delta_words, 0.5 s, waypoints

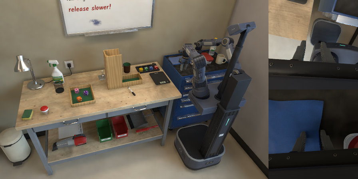R 745 1203 2093, -8 97 23, 96 1 29, 35. L 495 1043 1605, 0 100 0, 91 0 42, 36. Base. Camera 1435, 2 63 77, 100 -3 0

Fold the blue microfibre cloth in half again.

R left 13 down 4 near 4 tipaway 0 close 29 L right 0 B500500500
